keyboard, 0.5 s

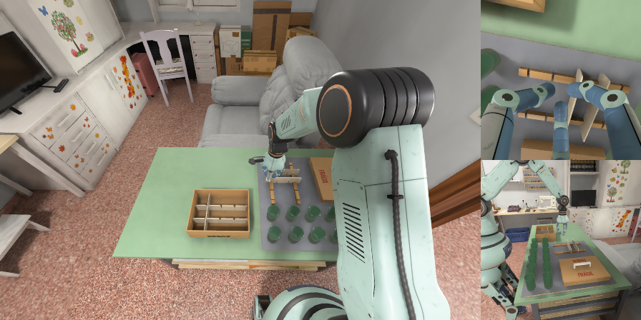R 130 649 447, -2 100 -1, 35 2 94, 18, tips 0 -17 146, 15 9 147, -15 9 147. Base. Camera 1567, 0 77 64, 100 0 0

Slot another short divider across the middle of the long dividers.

> d48 f10 w24 i1 q18
